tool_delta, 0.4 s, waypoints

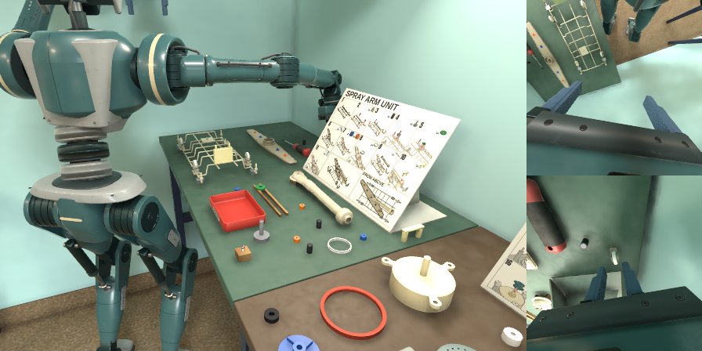R 270 396 1192, 14 97 -21, 85 0 53, 29. L -386 -27 1253, -2 100 0, -99 -2 16, 110. Base. Camera 466, 0 42 91, 100 0 0

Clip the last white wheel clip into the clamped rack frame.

R506503543500500500500 L500500500 B500500500
